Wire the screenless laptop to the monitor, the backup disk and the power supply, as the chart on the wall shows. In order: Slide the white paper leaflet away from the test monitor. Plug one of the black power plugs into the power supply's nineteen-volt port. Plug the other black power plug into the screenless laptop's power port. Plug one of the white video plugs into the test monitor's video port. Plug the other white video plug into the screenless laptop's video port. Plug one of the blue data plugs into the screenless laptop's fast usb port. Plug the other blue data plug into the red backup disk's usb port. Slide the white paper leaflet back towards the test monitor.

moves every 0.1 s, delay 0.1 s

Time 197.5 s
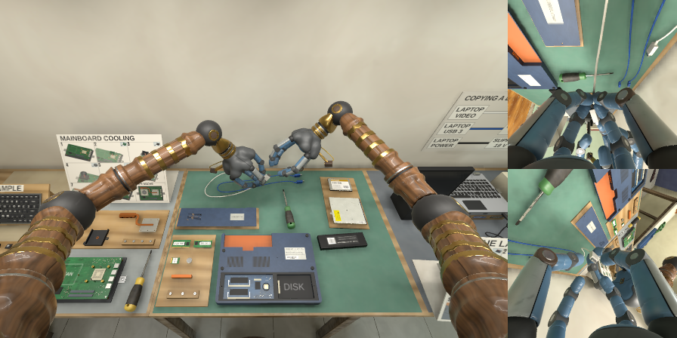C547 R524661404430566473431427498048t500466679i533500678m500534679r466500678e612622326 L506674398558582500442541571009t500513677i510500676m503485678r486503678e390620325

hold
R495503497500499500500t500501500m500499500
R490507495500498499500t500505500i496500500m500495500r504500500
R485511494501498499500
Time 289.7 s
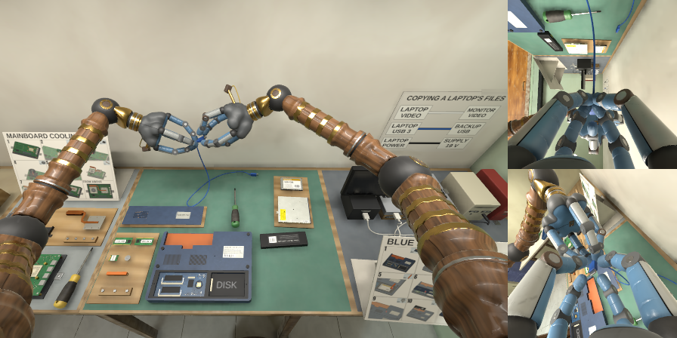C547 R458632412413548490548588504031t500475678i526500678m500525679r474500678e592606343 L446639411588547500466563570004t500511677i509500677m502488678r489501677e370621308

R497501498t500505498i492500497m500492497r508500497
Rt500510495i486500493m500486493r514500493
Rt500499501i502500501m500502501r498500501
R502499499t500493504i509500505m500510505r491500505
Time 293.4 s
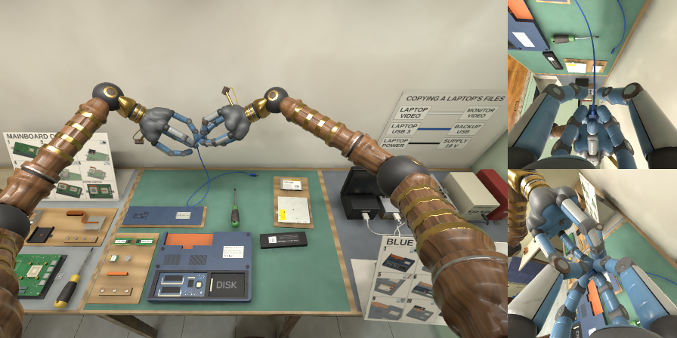C547 R457633412413548490548588504004t500488677i516499678m500511677r486500678e591606343 L444639411571570503447552567031t500525679i525500679m500474679r474500679e365610310

L503495498500498513500
L502496498500498510500
hold
hold
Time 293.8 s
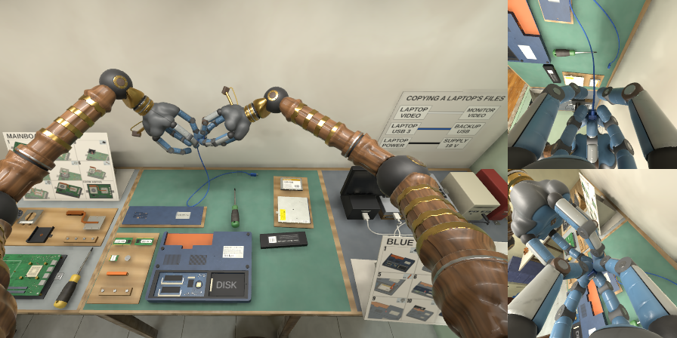C547 R456633412413548490548588504004t500488677i516500678m500511677r486500678e591606343 L444638411556582505435540564031t500525679i525500679m500474679r474500679e363601313

hold
hold
L502499499
L504498498500500501500
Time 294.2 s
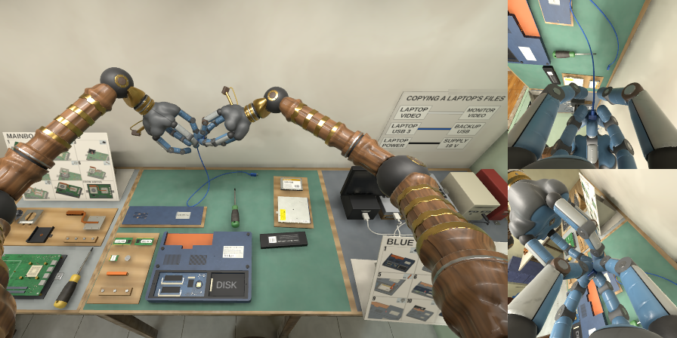C547 R457633412413548490548588504004t500488677i516500678m500511677r486500678e591606343 L444638411556583505434540564031t500525679i525500679m500474679r474500679e363600313

hold
hold
hold
L502498501500505499500t500498500i497500500m500502500r502500500
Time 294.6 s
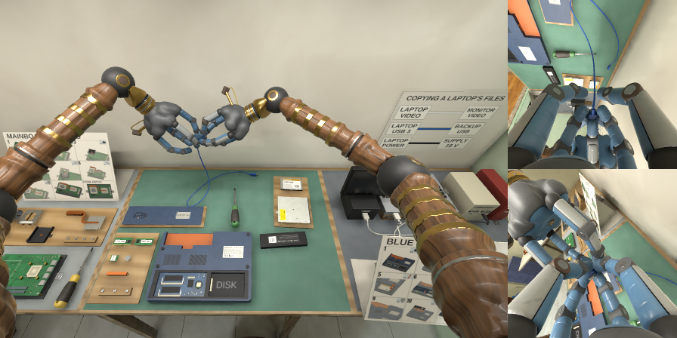C547 R457633412413548490548588504004t500488677i516500678m500511677r486500678e591606343 L445637410555583505434539564031t500525679i525500679m500474679r474500679e363600313

L503498503500509498500t500492500i491500500m500508500r507500500
L505498502500507499500t500488500i488500500m500512500r512500500
L505497500t500495500i493500499m500511500r511500500
Ri479502487m499482488 L504497499t500495500i494500499m500506500r506500500
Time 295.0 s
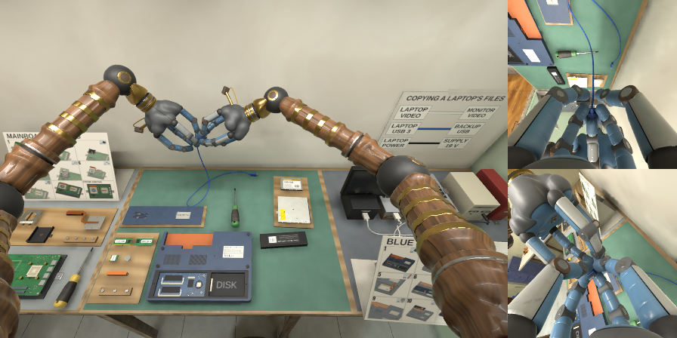C547 R457633412413548490548588504004t500488677i515500678m500511677r486500678e591606343 L446637411557582500441541570018t500518679i518500680m500480679r480500679e366600316

L503497498t500498499i496500498m500503498r502499498
L503497498t500492497i489500495m499510494r509499495
L503497499t500499500i499500500m499503499r502498500
Li501500501m498502500r502497501
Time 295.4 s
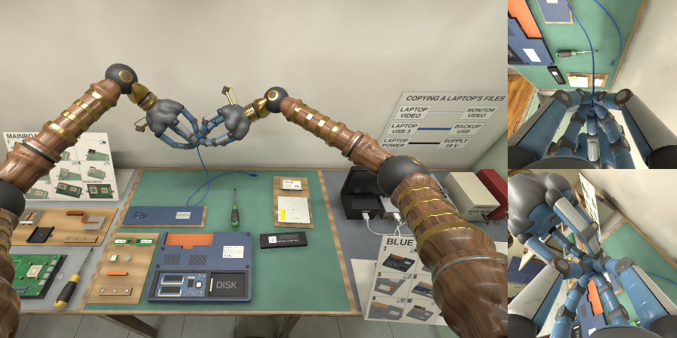C547 R457633412413548490548588504004t500488677i515500678m500511677r486500678e591606343 L447636411557582500441540570008t500513678i512500678m501486679r486502678e366599317

hold
Lm497503499r502496500
Lr502496499
Lm496504499r502495499
hold
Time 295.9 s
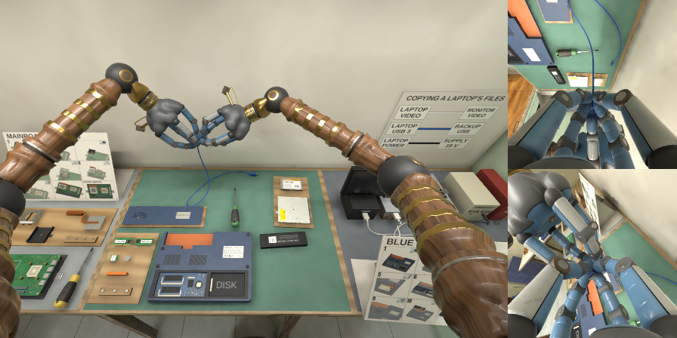C547 R457633412413548490548588504003t500488677i515500678m500511677r486500678e591606343 L447636412557582500441540570009t500514679i513500679m502485680r486502680e366599317

Lm496504498
L502499499r503494499
Rt500508496i484501491m500486492r517501490 Lm495505497r503494498
Rt500503499i494500498m500495498r506500497 Lr503493498
Rt500499500i501500500m500501500r499500500 Lm494505497
Ri501500500r499500500 Lm494505497
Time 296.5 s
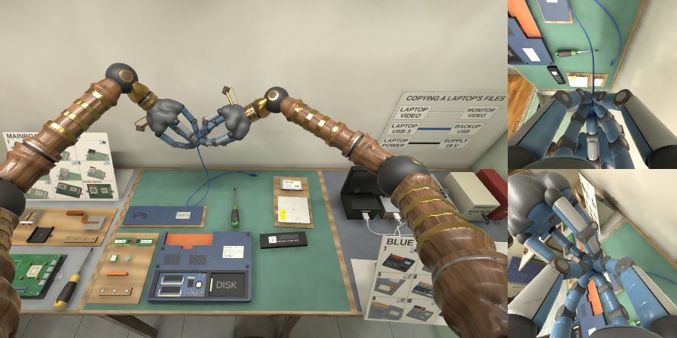C547 R457633412413548490548588504004t500488678i516500678m500511677r485500679e591606343 L447636412557582500441540570008t500514679i513500679m502486680r487502679e366599317

Rt500498499i502500499m500502499r499500499 Lr503492498
Rt500498500i503500500r498500500 Lm494506497
Rt500494500i507500500m500507500r494500500 Lr504492498
Rt500491501i511500501m500510501r490500500 Lm494506496
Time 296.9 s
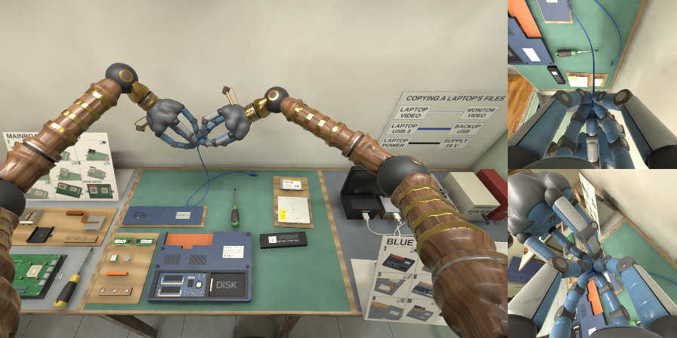C547 R457633412413548490548588504009t500485677i517500677m500514677r484500678e591606343 L447636412557582500441540570008t500514679i513500679m501486680r486501679e366599317

Rt500492501i512500502r489500500 Lm494507496
Ri513500503 Lm494507496r505492497
Rt500498501i512499504m500503501r498500501
Ri511499505r501500501 Lm494508496r505491497
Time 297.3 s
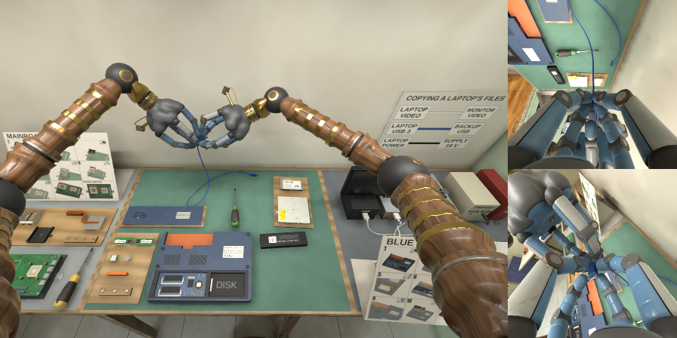C547 R457633412413548490548588504027t500476678i523501676m500523678r474500678e591606343 L447636412557582500441540570008t500514679i513500679m500486679r486501679e366599317

Rr502500501
Ri500499501r502500500 Lr506492497
Ri497499500 Lm495509495r507492496
R503498499t500499500m500501501 L497498499m495510495
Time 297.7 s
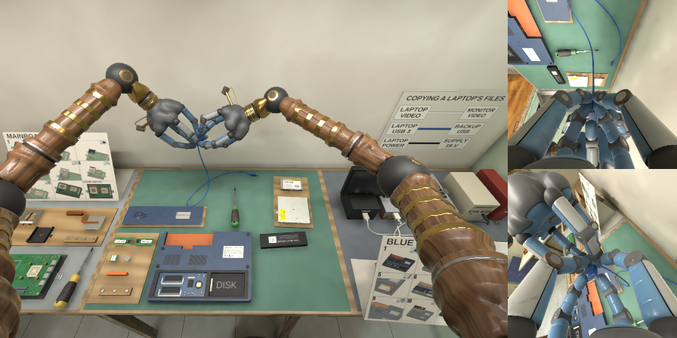C547 R456633412413548490548588504029t500476679i533500680m500524678r475500679e591606343 L447636412557582500441540570009t500513679i513500679m500485680r485500680e366599317

R510494499i496499499 L476491500r508492496e495493498
R519489500i496500499 L458485502m495511494e490487495
R529484502i495500499 L468487501
R536486504501500499500 Lr509492496
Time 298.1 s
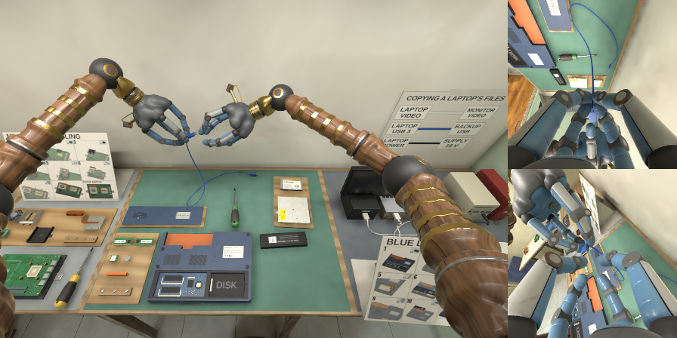C547 R462630412413548490548588504031t500475679i528500680m500525679r475500679e594606342 L435632412557582501441540570009t500513679i513500679m500485680r485500680e363597315

R536503508506498492500 L502499499m495512494r509492495
R531522511512495484500e504476507
R523540514516493477500e494471512 L501500499m495512493
R518551515517492474500e484474514 Lm495513493r509492495
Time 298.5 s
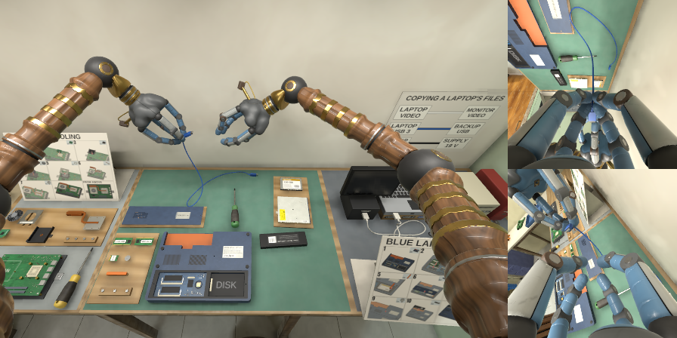C547 R476635417422562494560578517031t500475679i525500679m500525679r475500679e600600342 L434632413557582500441540570009t500513679i513500679m500485680r486500680e362596315

R515555515517491473500e476478515
R515555515516490472500e469480515 Lm494513493r509492495
R516556516514488471500e461483514 Lr510492495
R517556516513487470500e452489514 Lm494513492r510492494
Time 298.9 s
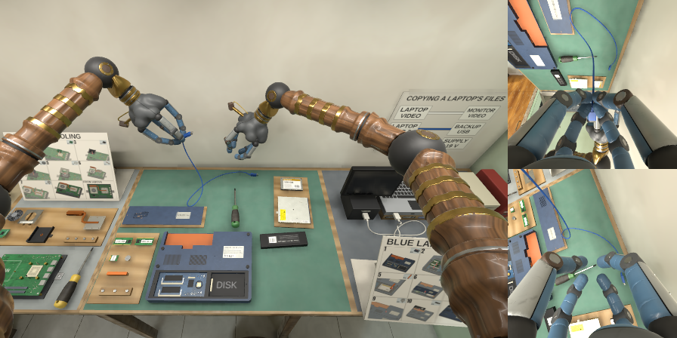C547 R484661425452588502580542543031t500475679i525500679m500525679r475500679e593591347 L434632412557582500441540570008t500513679i513500679m500486680r486500680e362596315

R516557515512487470500e445496512 Lm494514492
R514555515510488471500e439501508
R512546512507490477500e444507504
R509533508504493485500
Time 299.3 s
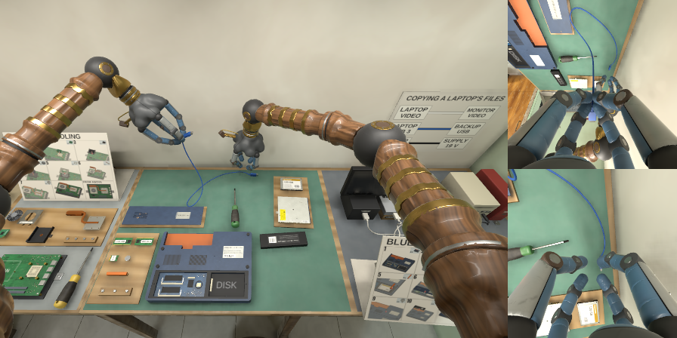C547 R492685432490599511578501562031t500475679i525500679m500525679r475500679e573588352 L435632412557582500441540570008t500513679i513500679m501486679r487501679e362596314

R507517503503497492500
R503505499 Lm493514492r510491494
hold
Lm493515492
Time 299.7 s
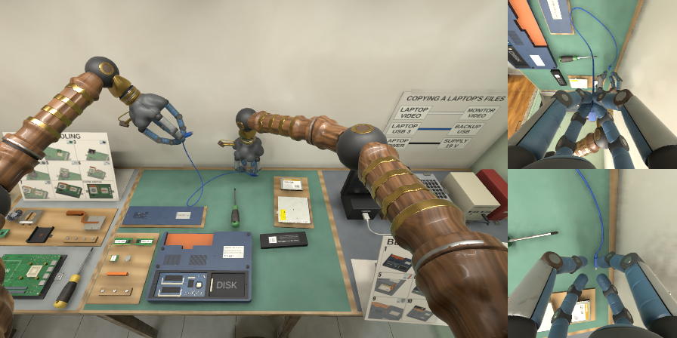C547 R494692434500599514575491565031t500475679i525500679m500525679r475500679e564590352 L435632412557582500441540570008t500513679i513500679m501486679r487500679e362596314

hold
Lm493515492
R500500499 L500499499m493515491r511491493
R499500499
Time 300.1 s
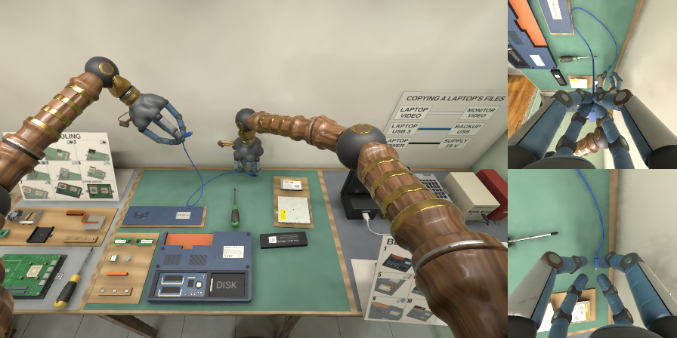C547 R494692434500599514575491565031t500475679i525500679m500525679r475500679e563590352 L435632412557582500441540570008t500513679i513500679m501487679r487501679e362596314

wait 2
R501499498 Lm492515491r511490494
hold
R501502499500501500500
R502509502500504500500
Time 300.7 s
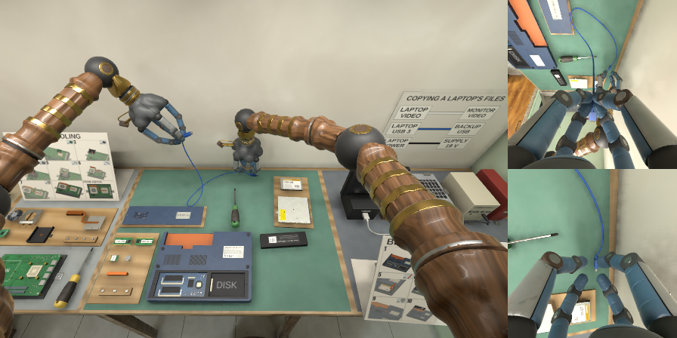C547 R494693434500599514575491565031t500475679i525500679m500525679r475500679e563590352 L435632412557582500441540570007t500513679i513500679m500487679r487501679e362596314

R502516505500508500500 Lr512489493
R503523507500512500500 L500499499
R502525507500512500500
R502520505500508500500
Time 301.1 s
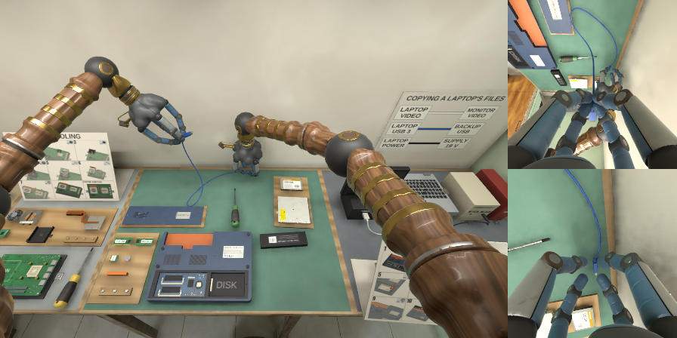C547 R494700437502599513582491556031t500475679i525500679m500525679r475500679e556595350 L434632412557582500441540570007t500513679i513500679m501487679r487501679e362596315

R502515502501504500500
R503511500 Lr512488493
R503508500i501501500
R502506500
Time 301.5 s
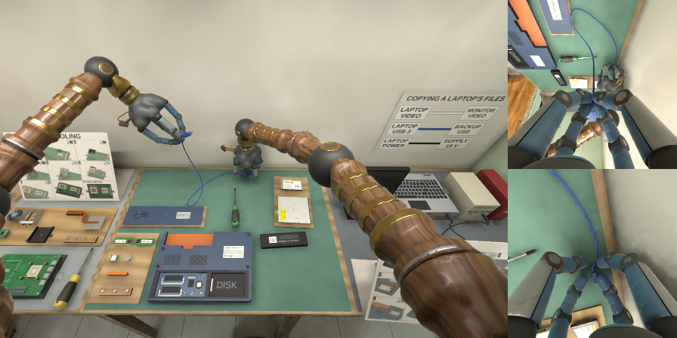C547 R495708439503599512586491550031t500475679i524499679m500525679r475500679e548601348 L434632412557582500441540570007t500513679i513500679m501487679r487501679e363596315

R502505499 Lm491516490
Ri504502501
Rr499500500 Lr513488493
Ri505503500
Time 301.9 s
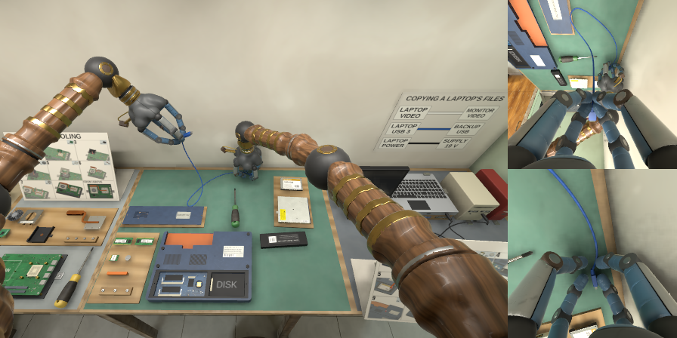C547 R494709440502599514586491550031t500475679i523499678m500525679r475500679e546602348 L434632413557582500441540570007t500513679i513500679m500487679r487501679e362596315

Ri505503501 Lr513487493
Rt500504500i498501501m500494499r504500500
Rr509500501 Lr513487492
Rt500504501i497501501m500494500r504500501
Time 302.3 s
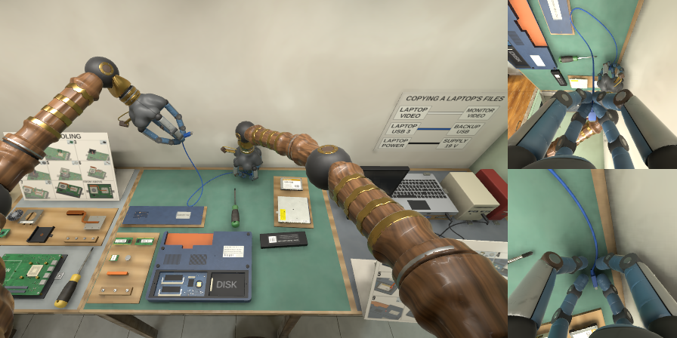C547 R494709440502599514586491550029t500476678i522499678m500524679r476500678e546602348 L434632413557582500441540570008t500513679i513500679m501486679r487500679e363596315

Rt500504500i495501500m500495500r504500500
Rt500504500m500501500r499500500
Rt500502499i496500498m500496498r504500498 Lm490517489
Rt500507496i489500493m500487493r513500494
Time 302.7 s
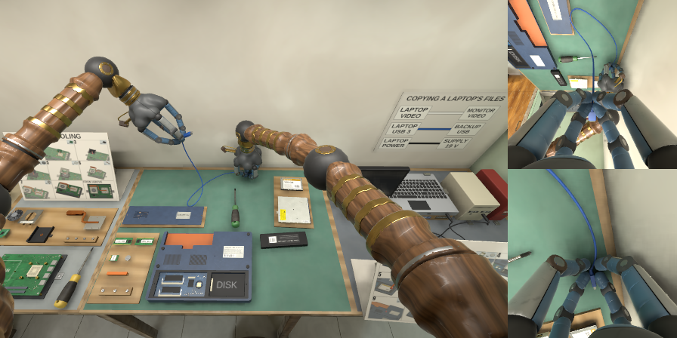C547 R495709440502599513586491550018t500482678i518500679m500519679r482500679e545602347 L434632413557582500441540570008t500513679i513500679m501486679r487500679e363596315

Rt500511493i482500489m499479489r521500489
Rt500512493i482500489m499478488r521501488
Rm497481489 Lm490518489
hold
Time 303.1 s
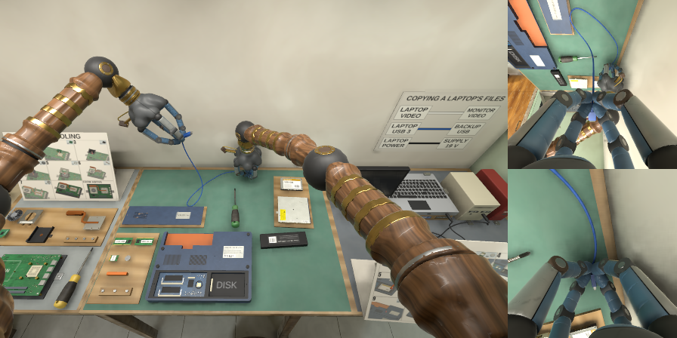C547 R495710440503599513586491550007t500488675i509500674m503514677r487497676e545602347 L434632412557582500441540570008t500513679i513500679m501486679r487500679e362596315

Lr513487492
Lr513487491
hold
Lm489518488
